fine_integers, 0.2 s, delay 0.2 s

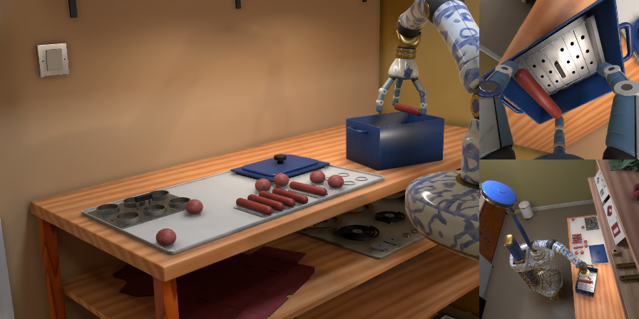R 542 -353 169, 8 6 -99, 98 20 9, 135, tips 0 -76 146, 62 36 147, -67 40 146. Base. Camera -552 1283 505, 72 -64 -25, -67 -74 -4
54242,-35334,16930,19660,24185,1573,13507,0,-7640,14622,6237,3616,14715,-6730,3964,14577,0,0,0

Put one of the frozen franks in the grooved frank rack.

54412,-37761,16940,19708,23984,1518,13158,0,-7420,14676,6227,3629,14740,-6506,3710,14662,8,18,2
